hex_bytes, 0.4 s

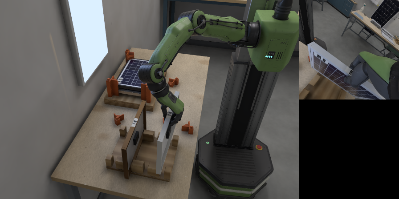R 73 717 743, -17 98 4, 95 17 -25, 0, tips 16 35 124, 21 48 125, 6 48 123, -12 47 122. Base. Camera 972, 0 64 77, 100 0 0

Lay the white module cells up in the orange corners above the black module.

7EB7905DB7F38017FDFFF80080080080880480E8087E57F57F3804804800800800
